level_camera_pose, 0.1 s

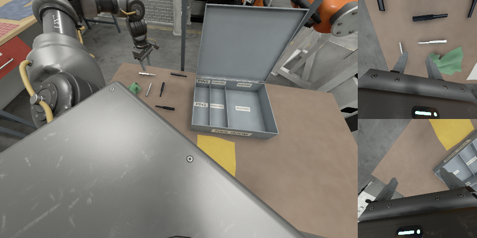R 445 244 16, 0 100 0, -74 0 67, 110. L -191 495 626, 0 100 -1, -44 -1 -90, 47. Base. Head 42 62. Camera 1456, 0 88 47, 100 0 0
R611561254500600500426500567110 L452624406500600499456499410047 B500500500 E500500

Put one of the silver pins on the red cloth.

L446630416500600500469500405044
